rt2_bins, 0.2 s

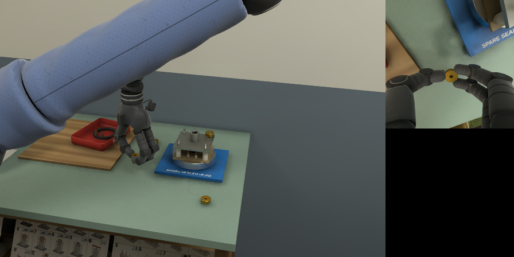R 401 -535 47, -1 -2 -100, -79 -61 2, 14, tips 0 -19 158, 15 17 159, -15 17 159. Base. Camera -599 -509 620, 89 -17 -43, -17 -98 4

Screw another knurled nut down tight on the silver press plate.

0 129 101 157 128 128 143 255 128 129 127 128 127 128 128 128 128 128 128 128
